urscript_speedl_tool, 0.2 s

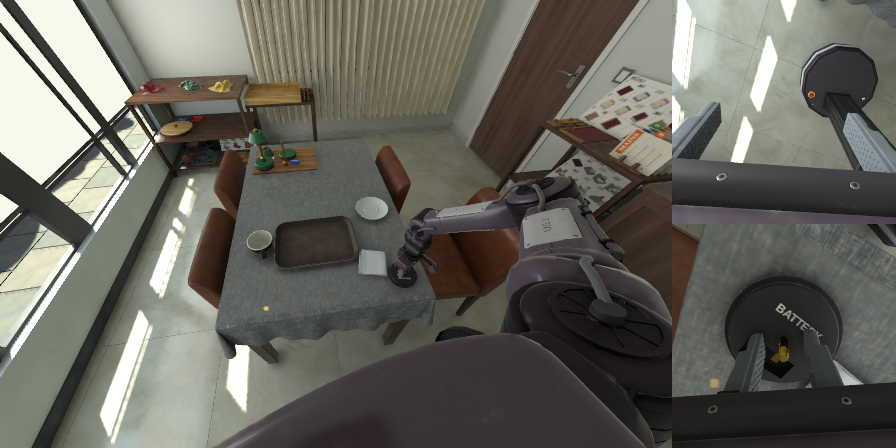R 265 774 435, 0 100 0, -77 0 -64, 34. L -477 228 -44, 0 100 0, 90 0 43, 110. Base. Head -26 49. Camera 807, 0 75 66, 100 0 0

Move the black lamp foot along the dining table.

speedl(in_tool([0.000, 0.000, 0.000, 0.00, 0.00, 0.00]), a=5) # right
rq_move(248) # right
speedl(in_tool([0.000, 0.000, 0.000, 0.00, 0.00, 0.00]), a=5) # left
rq_move(0) # left
set_base([0.000, 0.000, 0.00])
set_head([0.00, 0.00])
